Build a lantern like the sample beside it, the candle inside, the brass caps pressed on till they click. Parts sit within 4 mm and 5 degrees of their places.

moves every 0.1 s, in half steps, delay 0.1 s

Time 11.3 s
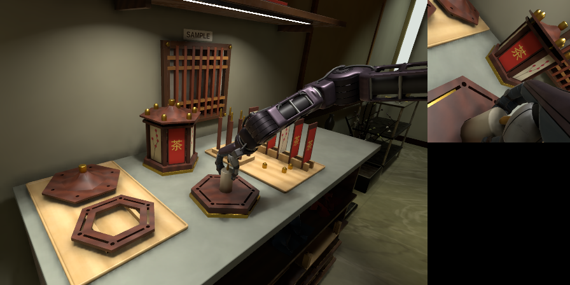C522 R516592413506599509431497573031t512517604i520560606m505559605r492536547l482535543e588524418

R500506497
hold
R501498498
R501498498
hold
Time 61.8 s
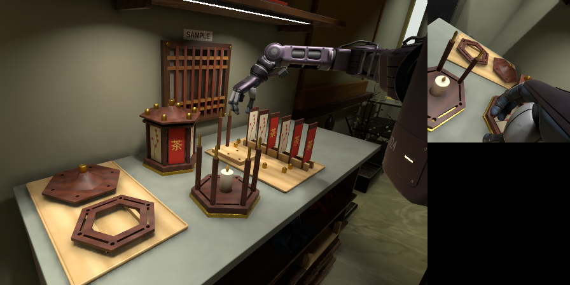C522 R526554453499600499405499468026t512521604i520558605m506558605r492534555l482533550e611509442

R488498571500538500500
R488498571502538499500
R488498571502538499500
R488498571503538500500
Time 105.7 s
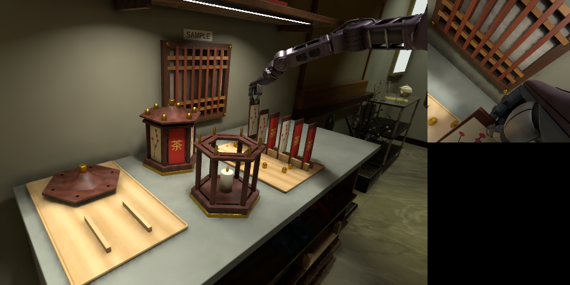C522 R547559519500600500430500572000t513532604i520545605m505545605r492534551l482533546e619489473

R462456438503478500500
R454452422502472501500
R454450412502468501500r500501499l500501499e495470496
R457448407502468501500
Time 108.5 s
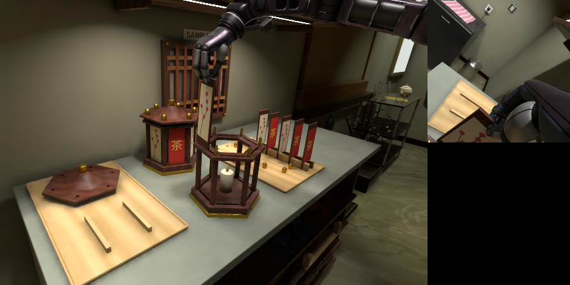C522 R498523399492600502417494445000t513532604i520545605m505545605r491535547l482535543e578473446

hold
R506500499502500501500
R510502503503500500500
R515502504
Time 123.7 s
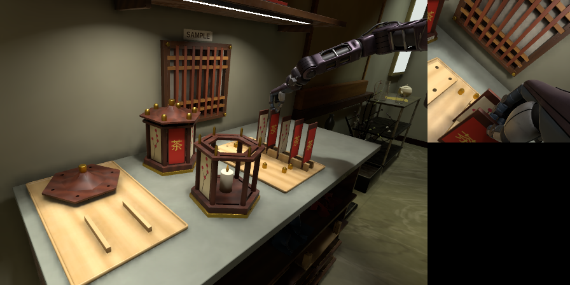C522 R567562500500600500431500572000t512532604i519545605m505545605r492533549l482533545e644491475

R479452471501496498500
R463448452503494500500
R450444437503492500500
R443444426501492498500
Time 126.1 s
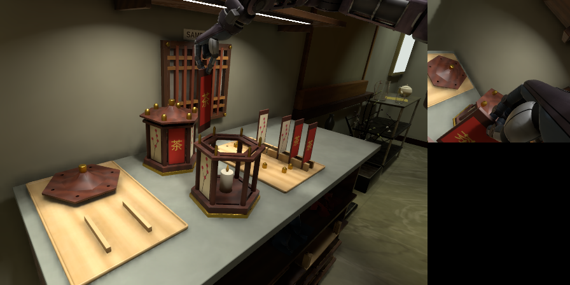C522 R495521421498600509411494545000t513532604i519545605m505544605r492534548l482534544e576466441

R503510500
hold
hold
R501500496
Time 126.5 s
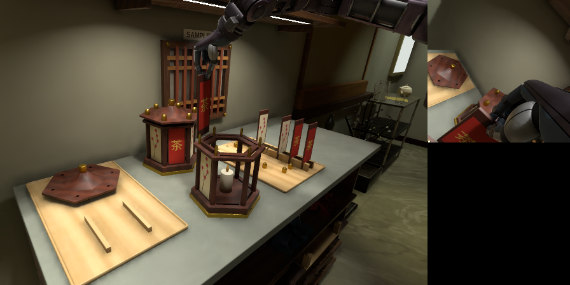C522 R495523421498600508411494544000t513532604i519545605m505544605r492534548l482534544e575468441

R504500495
R510502493500498497500
R514502491
R514502491500498497500
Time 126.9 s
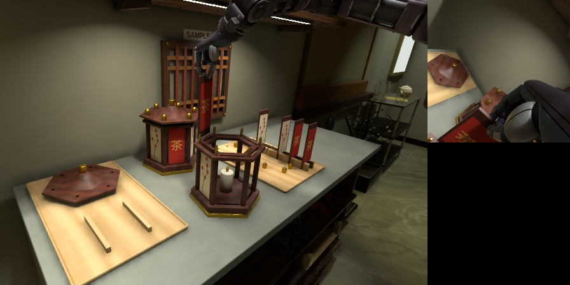C522 R496524420499600508410495544000t513532604i519545605m505544605r492534548l482534544e576468442

R512502491500498497500
hold
hold
hold
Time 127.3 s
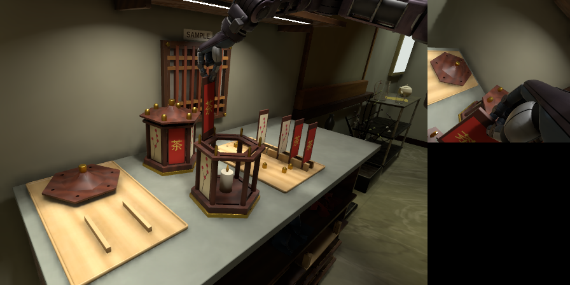C522 R498524419500600508410496543000t513532604i519545605m505544605r492534548l482534544e576468442

hold
hold
R502498494
hold
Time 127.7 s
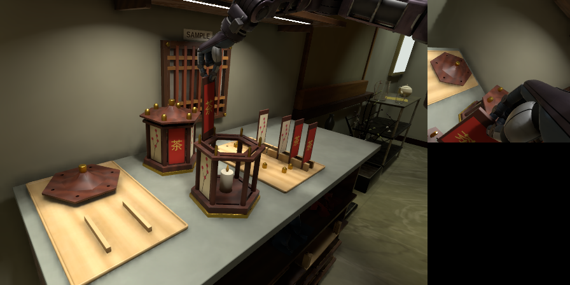C522 R498524419500600508410497543000t513532604i519545605m505544605r492534548l482534544e576468442

hold
hold
hold
R501500498499500502500
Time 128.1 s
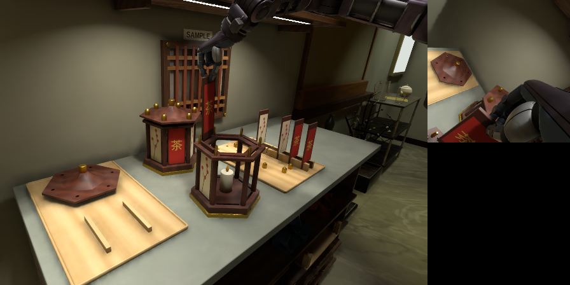C522 R498524419500600508410497543000t513532604i519545605m505544605r492534548l482534544e576468442

hold
R504500498
R502502497
R502506497
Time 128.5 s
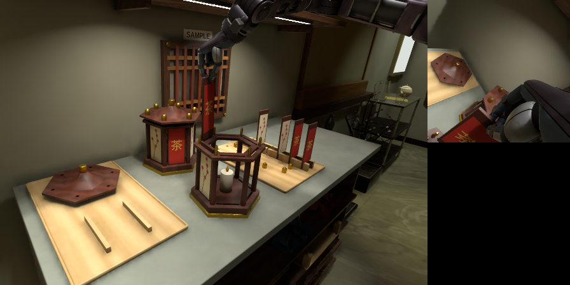C522 R498524419499600507410496543000t513532604i519545605m505544605r492534548l482534544e576469443

R501506496
R499504492
R499500494499500502500
R503500500496500502500
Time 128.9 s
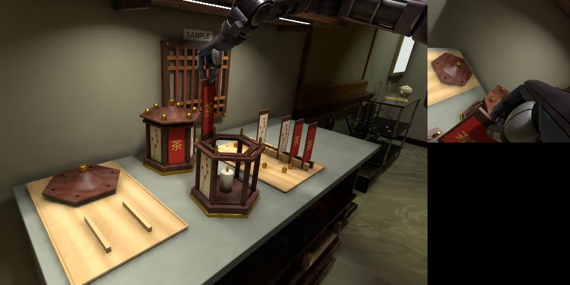C522 R498526419499600507410496543000t513532604i519545605m505544605r492534548l482534544e576469442

R508500506493500502500
R508502509495500504500
R507504508495500504500
R505502504
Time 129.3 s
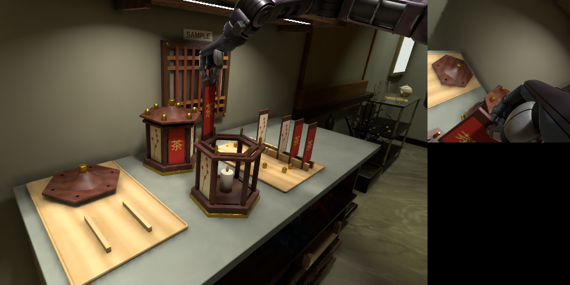C522 R499526421497600503410496543000t513532604i519545605m505544605r492534548l482534544e578470445

R503500500
hold
hold
R501500496
R501512496t500513496r500501499l500501499
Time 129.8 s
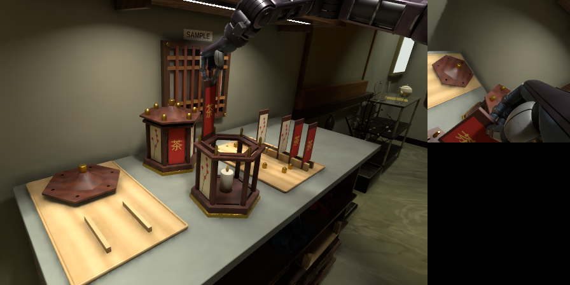C522 R499527421497600502410496543000t513532604i519545605m505544605r492534548l482534544e579471446

R501530498e497510500
R501554498e494524501
R501572496e491536498
R501584496
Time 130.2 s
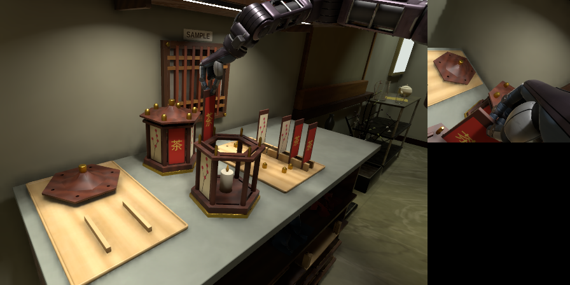C522 R499535421497600502410496543000t512532605i519545605m505545605r492535547l482535543e578473446

R501586498
R502584497
R502578497
R501560496e492534491
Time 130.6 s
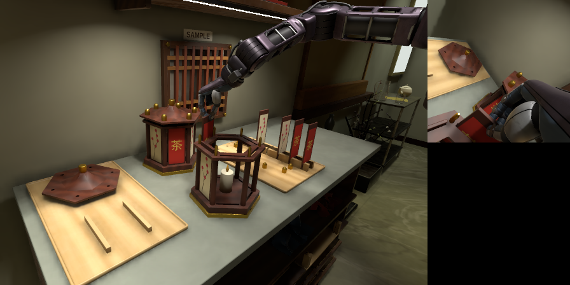C522 R499554421497600502410496543000t512532605i519545605m505545605r492535547l482535543e575485446

R500538497
R500518497
hold
hold
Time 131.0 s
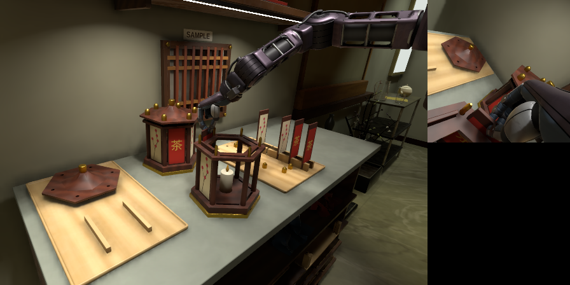C522 R499561421497600502410496543000t512532605i519545605m505545605r492535547l482535543e574490444

hold
R502498497
hold
R501500498
R498500499498500499500
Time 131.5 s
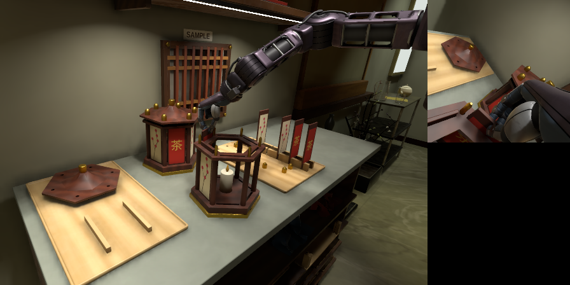C522 R499561421497600502410496543000t512532605i519545605m505545605r492535547l482535543e574490444

R500502497
R501502496
R502504497
R502508497
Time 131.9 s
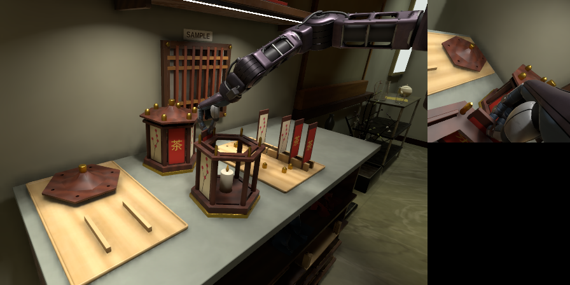C522 R499562421497600501410497543000t512532605i519545605m505545605r492535547l482535543e574491444

R501510498
R500508497
R501508496
R502508497
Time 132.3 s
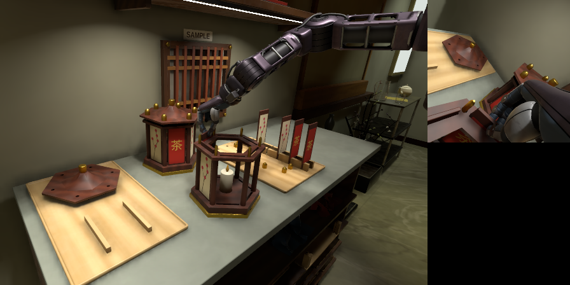C522 R499564421497600501410497543000t512532605i519545605m505545605r492535547l482535543e574492444

R502508497
R501508498t501513495i500495498r499501500
hold
hold
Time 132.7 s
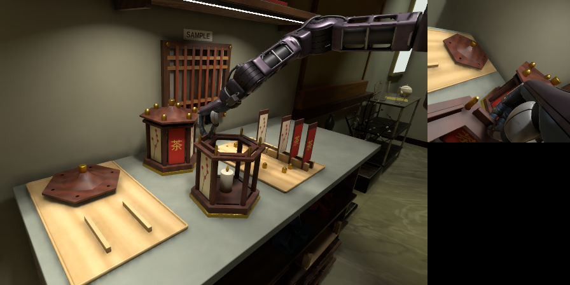C522 R499566421497600501410497543000t512532605i520545605m505545605r492536547l482535543e574494444

hold
Rt500507498i499498499m500496498
Rt500500501i499500500m500499500
Rt500498500i500502500m500502500
Rt500496500i500504500m500504500
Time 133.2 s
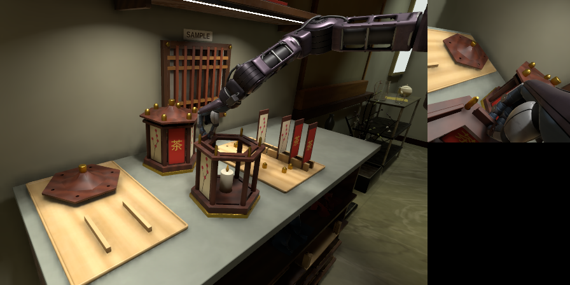C522 R499566421497600501410497543002t512531605i520546605m505545606r491536547l482535543e574494444

Rt500494499i500506500m500508499r500500501l500500501
Rt500493499r500500503l501498502
Rt500493500m500504500r500499504l500499504
Rt500495500r501497504l500499503
